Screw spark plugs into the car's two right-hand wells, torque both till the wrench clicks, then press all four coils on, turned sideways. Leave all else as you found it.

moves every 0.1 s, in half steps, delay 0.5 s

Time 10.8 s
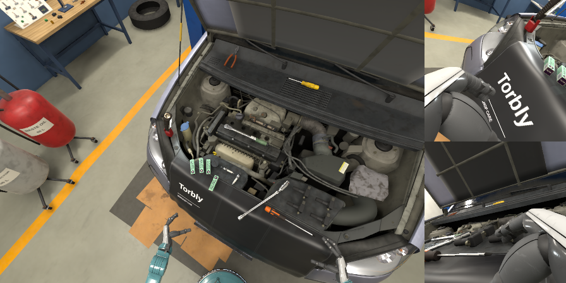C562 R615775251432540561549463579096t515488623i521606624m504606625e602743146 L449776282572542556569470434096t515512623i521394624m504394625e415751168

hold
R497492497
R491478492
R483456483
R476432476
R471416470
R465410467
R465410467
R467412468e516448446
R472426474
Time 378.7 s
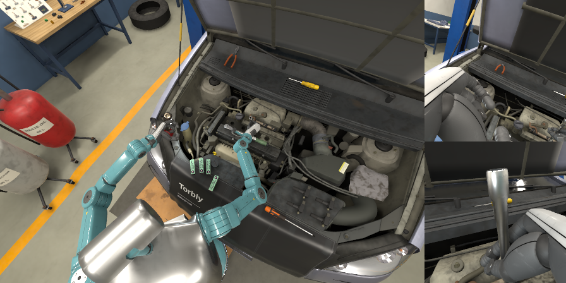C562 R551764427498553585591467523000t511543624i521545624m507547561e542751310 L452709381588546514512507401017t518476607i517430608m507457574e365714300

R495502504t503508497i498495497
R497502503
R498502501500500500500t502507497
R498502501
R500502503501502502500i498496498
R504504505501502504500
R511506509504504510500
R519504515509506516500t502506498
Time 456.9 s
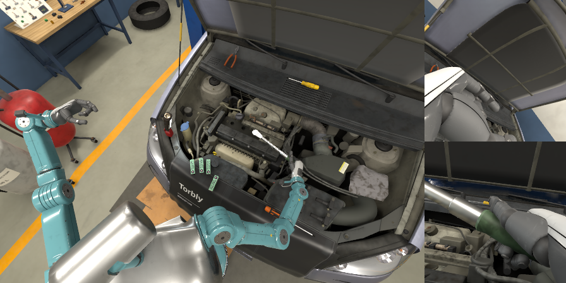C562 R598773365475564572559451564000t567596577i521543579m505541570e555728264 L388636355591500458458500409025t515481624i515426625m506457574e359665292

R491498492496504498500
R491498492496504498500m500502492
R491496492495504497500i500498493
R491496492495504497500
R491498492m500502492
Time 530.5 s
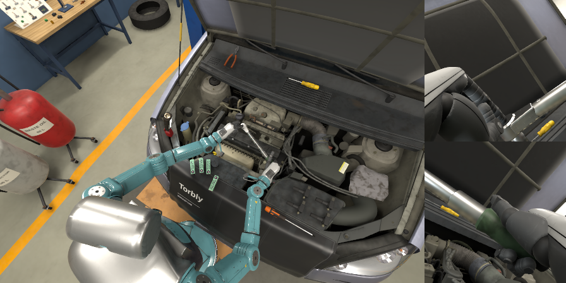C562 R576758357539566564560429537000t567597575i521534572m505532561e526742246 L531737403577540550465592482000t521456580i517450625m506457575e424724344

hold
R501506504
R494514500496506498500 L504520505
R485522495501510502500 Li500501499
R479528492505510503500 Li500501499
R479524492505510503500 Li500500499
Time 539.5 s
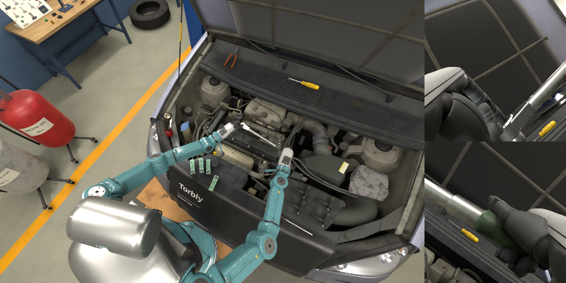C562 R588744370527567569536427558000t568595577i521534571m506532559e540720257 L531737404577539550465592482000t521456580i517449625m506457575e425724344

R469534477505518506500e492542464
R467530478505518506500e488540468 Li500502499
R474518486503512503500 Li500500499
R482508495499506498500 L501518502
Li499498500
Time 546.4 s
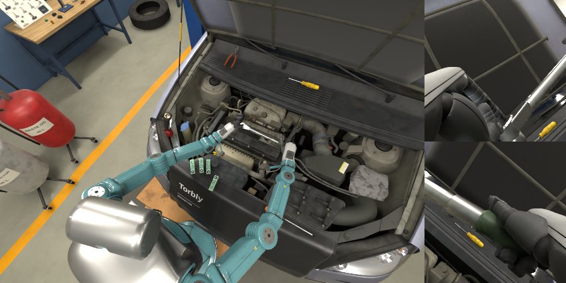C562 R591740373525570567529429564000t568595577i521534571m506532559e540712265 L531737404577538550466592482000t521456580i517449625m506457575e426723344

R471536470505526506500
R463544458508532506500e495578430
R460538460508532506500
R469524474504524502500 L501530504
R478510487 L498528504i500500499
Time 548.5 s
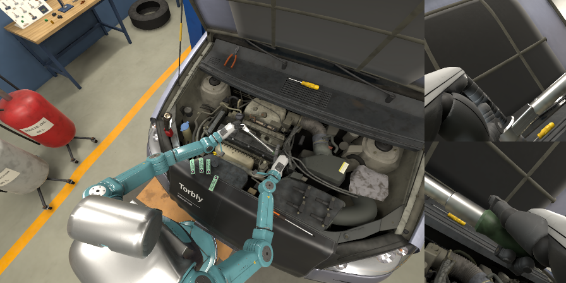C562 R584751362536568564553429546000t568596576i521536574m504534564e537731249 L532737403578539550465592482000t521456580i517451625m506457575e424724344

R459516475505518496500
R460514476506518495500
R466508482
R473504487
Li499496500
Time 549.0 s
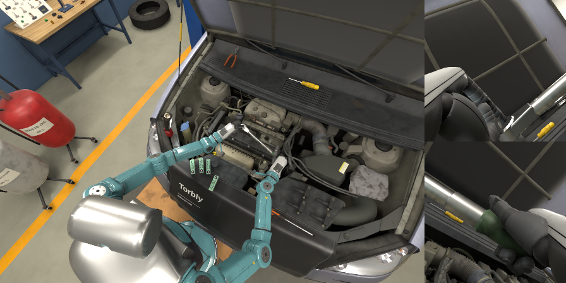C562 R582752361537568564555429543000t568596576i521536574m504534564e536732249 L532737403578539550465592482000t521456580i517450625m506457575e424724344

Li499496500
Li499496500
hold
R477502489502510493500 Li499497500
R468506485503512492500 Li499497500
R460510479505516493500 Li499497500
R455514476506518495500 Li499497500
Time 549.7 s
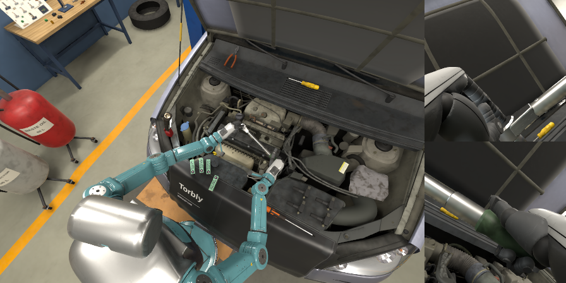C562 R580754358539567563559429539000t568596576i521536574m504534564e533736247 L532737403578539550465592482000t521456580i517449625m506457575e424724344

R456512477506518495500 Li499498500
R463510482 Li499498500
R470504487 Li499498500
R474502488502510490500
L498520507i499499500
hold
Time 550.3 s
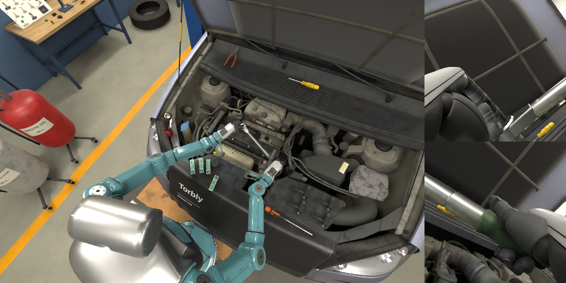C562 R577756356541567562562430534000t568596576i521536574m504534564e531738246 L532737403578539550465592482000t521456580i517449626m506457575e424724344

hold
R494488502497498484500 Li500500499
R514474517493486480500 Li500500499
R524466527492482478500
R525466531490482479500e530460519 Li500501499
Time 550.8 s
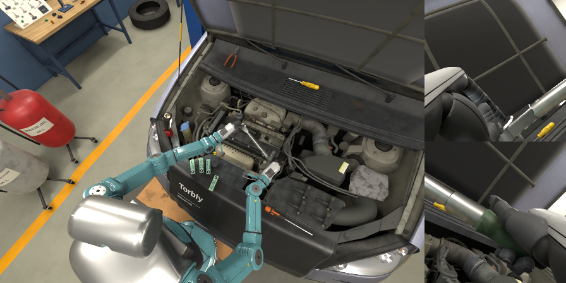C562 R576757356542567561565431532000t568596576i521536573m504534563e529740246 L532737403578539550465592482000t521456580i517448626m506457575e424724344

R529466539490480482500 L501520504i500502499
R531466545488480484500 L504522505
R533468550485478486500 Li500504498
R533470556484478488500 L507524505
R526474551485482486500 L507526505
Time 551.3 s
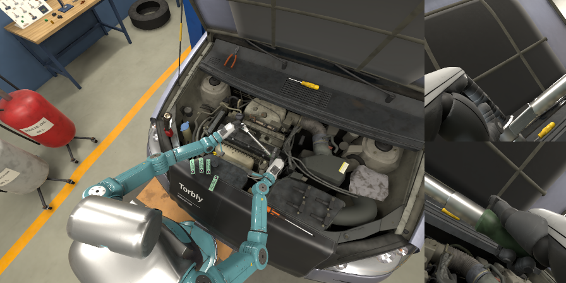C562 R580753359538568563557429542000t568596576i521535573m505534562e534734248 L532737404577539550465592482000t521456580i516448626m506457575e425724344

R518480545487486488500 L505528503i501505498
R517484544488488489500 Li501506498
R512490538489492491500 Li501507497
R503498524 L507530505i501507497
Li501508497
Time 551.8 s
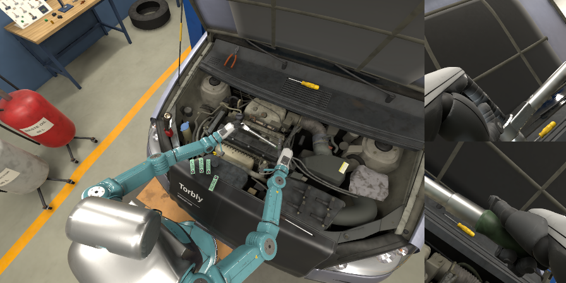C562 R589744370530569566538428558000t568596576i521534571m505532560e540719258 L531737404577538550466592482000t521456580i516446626m506457575e426723344

Li501508497
Li501508497
L505530503i501509497
Li501509496
Li502509496
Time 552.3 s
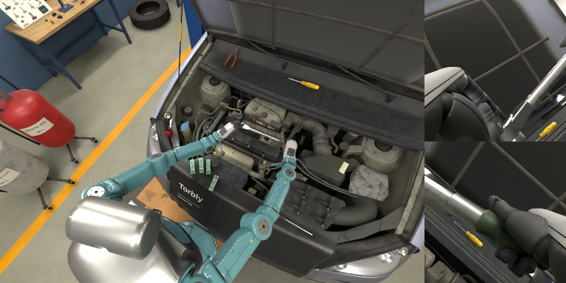C562 R593739376526571566528429565000t568596576i521534571m505532560e535707272 L531737405578538551466593483000t521456580i516446626m506457575e427722343

Li502510496
hold
L508532503i502510496
Li502510496
Li502510496
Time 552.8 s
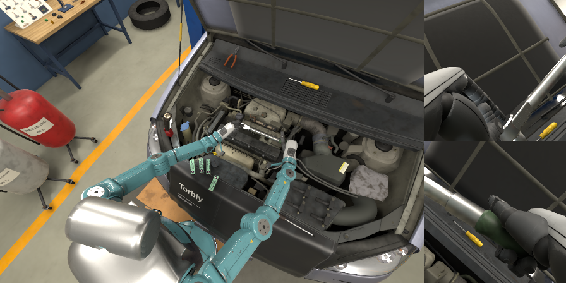C562 R593739376526571565528429565000t568596576i521534571m505532560e535707272 L532737404578538551466593483000t521456580i516448626m506457575e427722343

hold
L505536503
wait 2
R493518504497512500500
R485528489501518502500
R479532479503522503500 Li501510496
R475532474504524502500e511552443 L505536503i501509496
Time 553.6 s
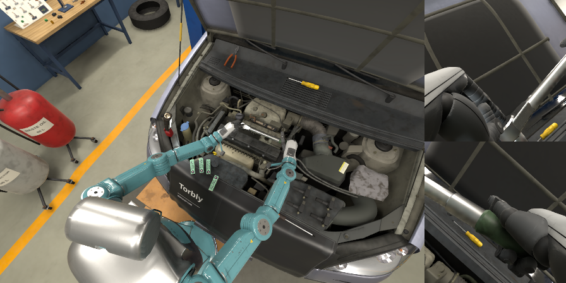C562 R593739376527571565528429565000t568596576i521534571m505532560e535707272 L532737405578537551467593483000t521456580i517449625m506457575e428721343

R464540465505532503500e498564440 L504536505
R456544456510538505500e485576444 L501534504i501506497
R461532468507528502500e483558462 Li501505497
R473512484 L498534507
L497532505
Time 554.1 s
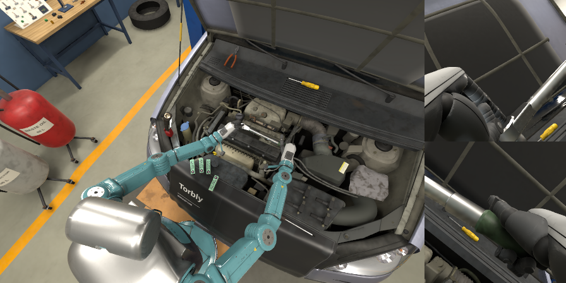C562 R591742372530570565535429561000t568596576i521535572m505533562e540715263 L532737404578537551467593483000t521456580i517451625m506457575e428721343

L495530504i500504498
Li500503498
Li500503498
R476504491501510492500 Li500502499
R471510485502516493500 Li500501499
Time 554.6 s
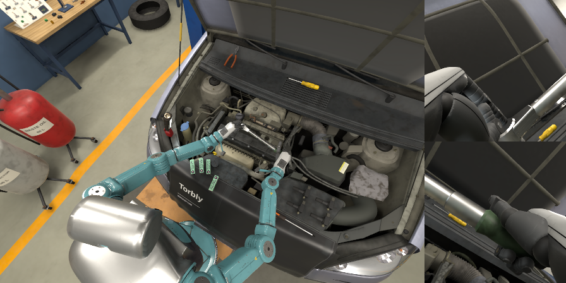C562 R587749365536569563550429549000t567596576i521536574m504535565e539726253 L533736404578538550466593483000t521456580i517454624m506457575e426723344

R465516478503520495500 Li500501499
R462518475506524495500 Li500500499
R463516473505524493500 Li500500499
R469512479503520492500 Li500499500
R474506486 Li499499500
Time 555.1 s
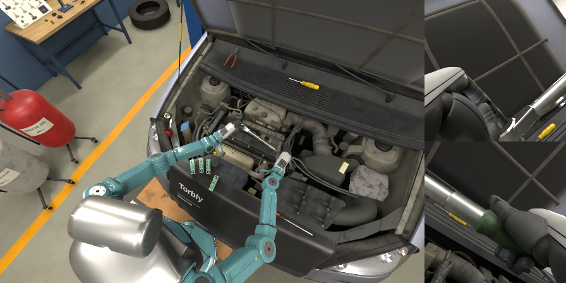C562 R587749365536569562550429549000t567596576i521536574m504535565e539725253 L532736403578538550466592483000t521456580i517453624m506457575e425723344

Li499498500
Li499498500
Li499498500
Li499498500
R477506489 Li499498500
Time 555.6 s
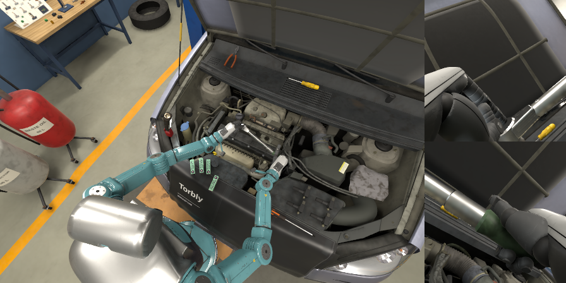C562 R584752361540569560557430542000t567597575i521536574m504535565e536730251 L532736403578538550466592483000t521456580i517452624m506457575e425724344

R470510484503518492500 Li499497500
R465516478505524493500 Li499497500
R459518475506526492500 Li499497500
R459518475506526492500 L497524508
R466514479 Li499498500
R474508486502516490500 Li499498500
Li499498500
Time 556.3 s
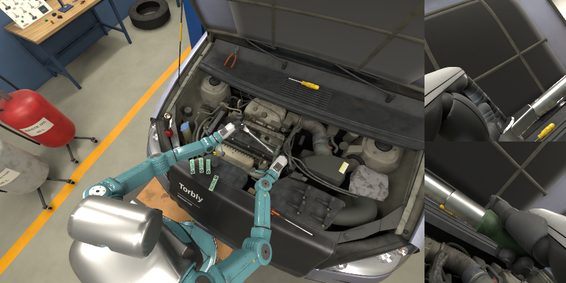C562 R584753361541569560559430541000t567597575i521536574m504535565e536731251 L532737403578538550466592483000t521456580i517450625m506457575e425724344

Li499498500
hold
Li499499500
R475504487
R470508484504518489500
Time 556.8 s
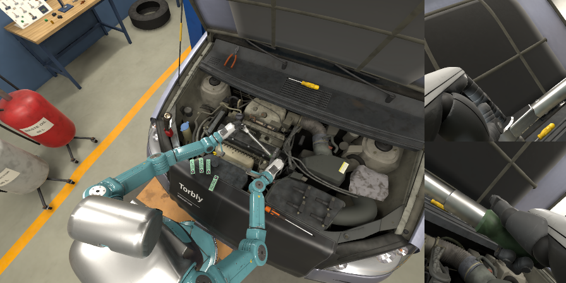C562 R581755358544569558564431534000t567597575i521535574m504535566e533735250 L532737403578538550466592483000t521456580i517449625m506457575e425724344

R466512479505524490500
R460514476503526492500 L497524508
R459514477502526490500
R466512482
hold
R475506487 Li500500499
Li500500499
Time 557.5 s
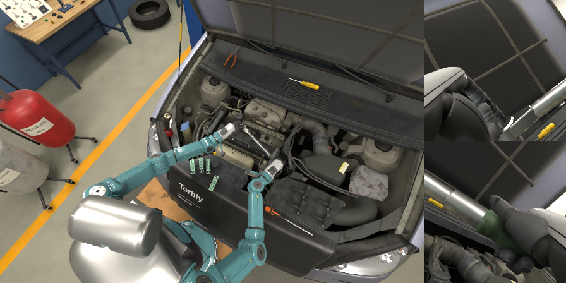C562 R580756357545568557566431531000t567597575i521535574m504535566e531736250 L532737403578538550466592483000t521456580i517449625m506457575e425724344

Li500500499
Li500500499
R475506487502516487500 Li500501499
R468508485504520486500 Li500501499
R462512480504524486500 Li500501499
R456514480507526486500 Li500501499
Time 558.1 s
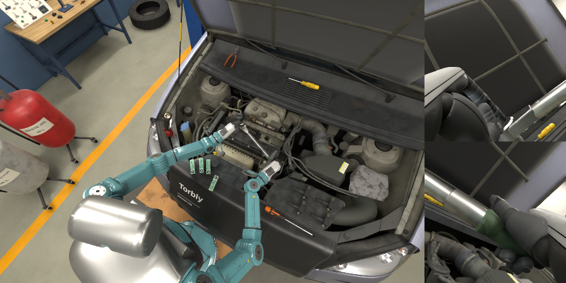C562 R577757356547569555568432527000t567597575i521535573m504535566e529738250 L532737403578538550466592483000t521456580i517448626m506457575e425724344

R456512480507528486500 Li500501499
R461510483 Li500501499
Li500502499
Li500502499
Li500502499
Li500502499
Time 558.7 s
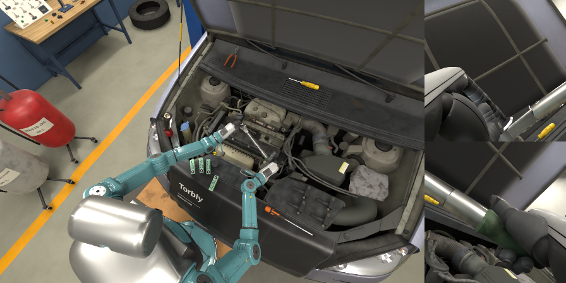C562 R575759354550568554570432521000t567597576i521535573m504535566e527740250 L532737403578538550466592483000t521456580i517448626m506457575e425724344

Li500502499
R473504487 Li500503499
R466508485502522485500
R460514482505526485500 Li500503498
R457518482507528483500
R457516482507528483500 Li500503498
R460512485504526483500 Li500503498
hold
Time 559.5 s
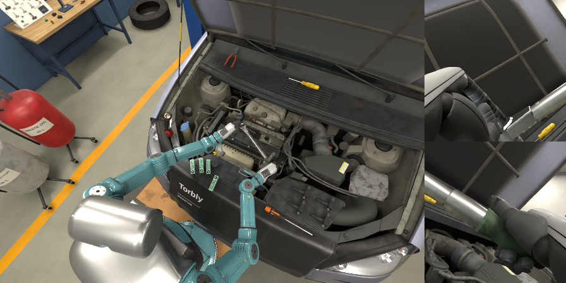C562 R574759354550568554571432519000t567597576i521535573m504535565e525741250 L532737404578538550466592483000t521456580i517448626m506457575e425724344

Li500504498
L495526507
hold
hold
R464508486503522482500 Li501504498
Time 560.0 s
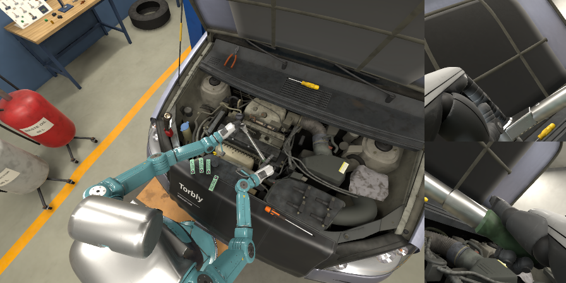C562 R571762352554566553573432511000t566597576i521534573m504535566e522743251 L532737403578538550466592483000t521456580i517448626m506457575e425724344

R460510485503524482500 Li501505498
R456512483505526482500
R457512484504526480500
R458510486503524482500 Li500505498
R465508488 Li500505498
Li501505498
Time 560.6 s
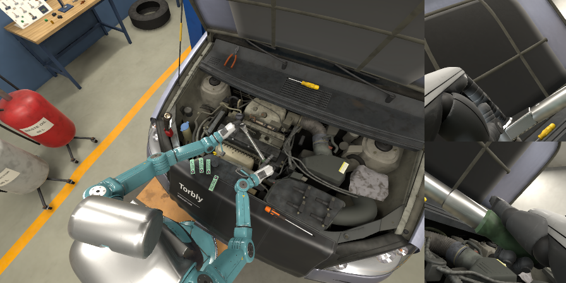C562 R571762352554565553573432510000t566597576i521534573m504535566e521743252 L533737403578538550466592483000t521456580i517448626m506457575e425723344

Li501506498
hold
Li501506497
R470502489497518481500
R490490498493508480500 Li501506497
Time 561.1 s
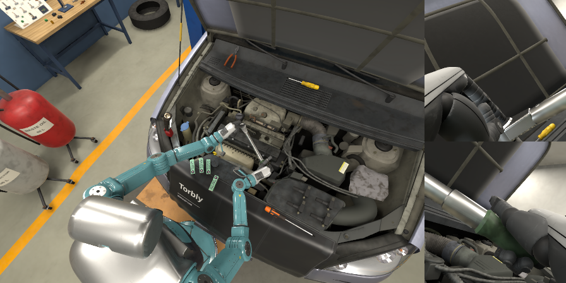C562 R569763352557564552573432504000t566597576i521533573m504535566e518744253 L533737403578538550466592483000t521456580i517448626m506457575e425723344

R514476507489498478500 Li501506497
R526466514485492476500e529476506 L495528507i501507497
R530462519485490476500 Li501507497
R534462526483488478500 Li501507497
R539466535483486480500 L500530506i501507497
R543466543481484485500 L502530506i501508497
R543466550481484487500 L504532507
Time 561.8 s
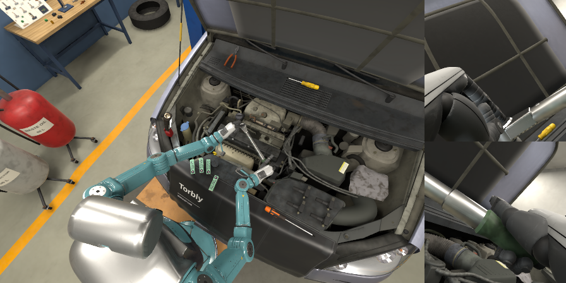C562 R572761353555564554571431511000t566597576i521533573m504535566e522742252 L533737404578538550466592483000t521456580i517448626m506457575e425723344

R543468555479484489500 L505534506i501509496
R540470558478482490500 L505536506i501510496
R537470563478482490500 Li502510496
R531472563478484490500 Li502511496
R517484546482492492500 Li502511496
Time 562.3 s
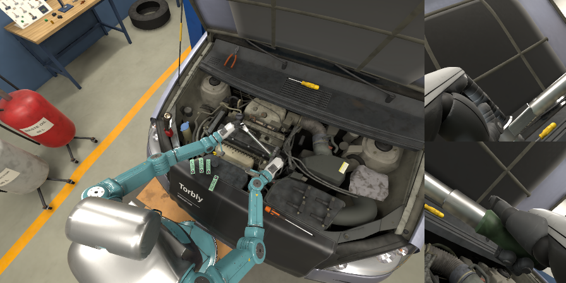C562 R582751360550564558557425533000t567596576i521533572m505533564e532733253 L532737404578538550466592483000t521456580i516447626m506457575e427722343

R505496527 Li502511496
Li502512495
Li502512495
Li502512495
Li502513495
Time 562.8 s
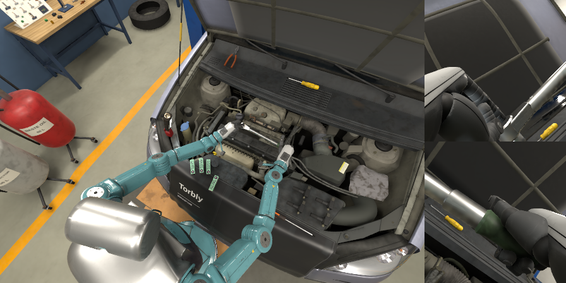C562 R592742372541569560542428554000t567596576i521533572m505533564e537718264 L532737405578537551467593483000t521456580i516447626m506457575e429721343

R495512510495512497500 Li502513495
R480530486501524502500 Li502513495
R462550459508538506500e490570453 Li502513494
R445560447511546509500 Li502513495
R438554448512544508500i501501489
R451536466507532502500 L500540506
